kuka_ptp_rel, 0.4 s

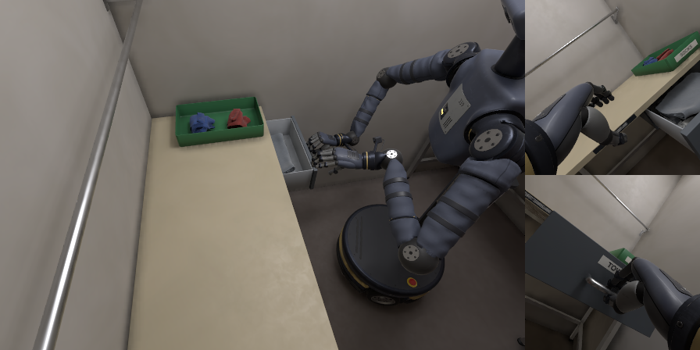R joints 45 39 -110 80 -83 -61 151, 537 -135 704, 74 36 -57, 51 25 82, 2, tips 15 30 124, 21 47 124, 5 47 124, -13 49 122, -28 49 109. L joints 27 43 -67 136 -31 -86 77, 473 135 902, 62 4 -79, -79 -5 -62, 73, tips 15 -2 124, 21 -91 125, 5 -91 125, -13 -91 122, -28 -92 108. Torso joints 665. Base. Camera 521 836 1636, 16 -63 -76, -97 -25 0

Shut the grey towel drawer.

R: PTP_REL {A1 2.30, A2 -3.72, A3 -0.34, A4 -4.45, A5 1.94, A6 1.84, A7 1.51}
R: GRIP(0.0)
L: PTP_REL {A1 0.11, A2 -0.02, A3 0.08, A4 0.16, A5 0.17, A6 -0.15, A7 -0.16}
L: GRIP(73.2)
SET_torso({t1 -1.3})
